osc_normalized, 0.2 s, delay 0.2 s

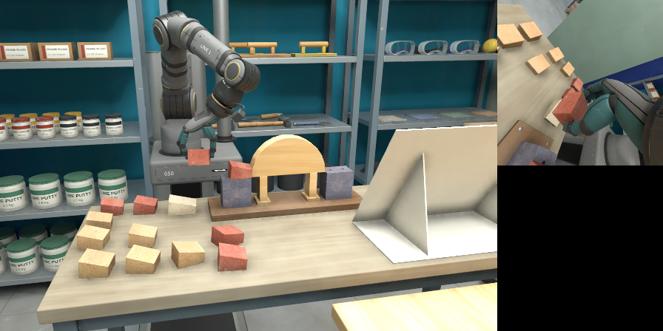R 424 40 172, -21 3 -98, -15 -99 0, 44, tips 13 10 104, 17 67 105, 3 67 106. Base. Camera 1329 -2 423, -94 17 -30, 18 98 -1

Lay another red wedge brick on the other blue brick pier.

[-0.023, 0.262, 0.120, -0.010, 0.011, 0.431, 0.27, 0.000, 0.000, 0.000, 0.000, 0.000, 0.000, 0.000, 0.000, 0.000, 0.000, 0.000, 0.000]
